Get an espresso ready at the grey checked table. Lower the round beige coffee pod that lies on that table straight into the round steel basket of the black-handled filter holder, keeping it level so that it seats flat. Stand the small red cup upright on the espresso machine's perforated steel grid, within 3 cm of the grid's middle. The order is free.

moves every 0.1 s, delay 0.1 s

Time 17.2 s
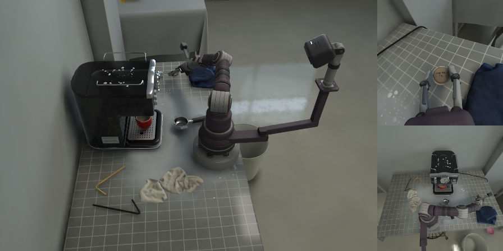C545 R483730568442564551566500575036e532671509

R507494433500473500500
R507499431499473500500
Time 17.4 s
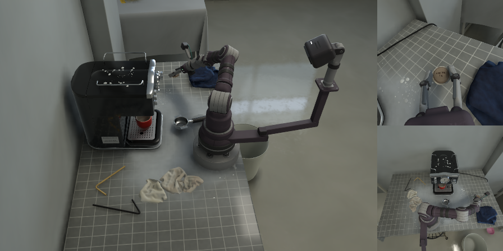C545 R484727559437564543556499583036e537666507

R507500430499473500500
R507500430499472501500
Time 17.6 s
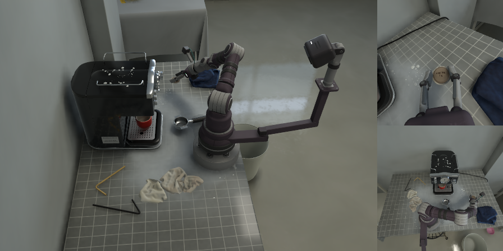C545 R486727548431564534543499590036e540663504

R508500430499472501500
R508500431499472501500
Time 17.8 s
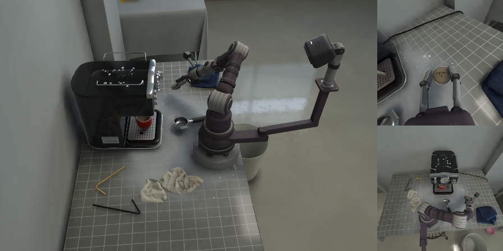C545 R487727537427565523530499595036e542661502

R508499431500472500500
R507499431500472500500
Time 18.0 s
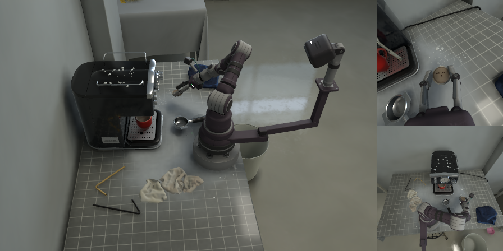C545 R488727527425564512516500599036e544659500

R507500434499474500500
R507501439499476501500
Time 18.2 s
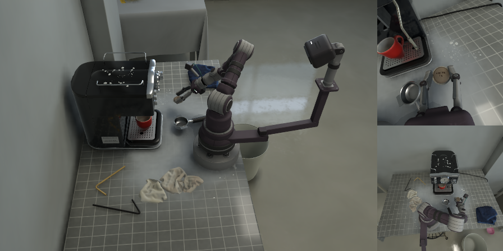C545 R490727516424565502501499600036e544657498

R506503448499479501500
R505506457499482501500
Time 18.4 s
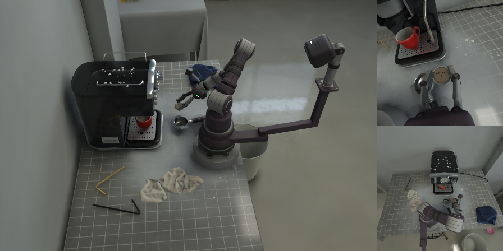C545 R491727507424565492489500599036e545656497

R503509470499487500500
R502510481
